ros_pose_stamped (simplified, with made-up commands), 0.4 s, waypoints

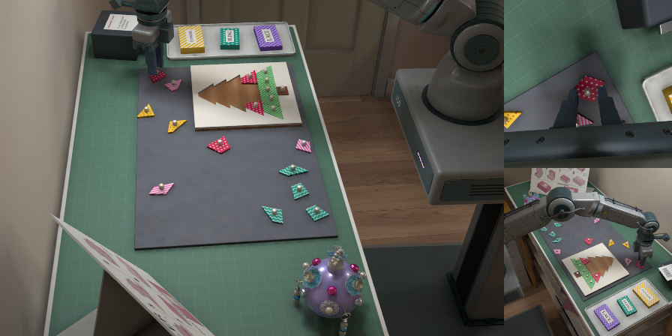R 708 -221 37, 0 0 -100, -38 -93 0, 25. Camera 600 1119 924, -7 -74 -67, -100 7 3
pose: {position: {x: 0.7077, y: -0.2211, z: 0.0372}, orientation: {x: 0.981, y: -0.193, z: 0.000, w: 0.002}}
gripper: {position: 0.0254}

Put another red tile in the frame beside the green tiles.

pose: {position: {x: 0.7081, y: -0.2210, z: 0.0268}, orientation: {x: 0.981, y: -0.193, z: 0.000, w: 0.002}}
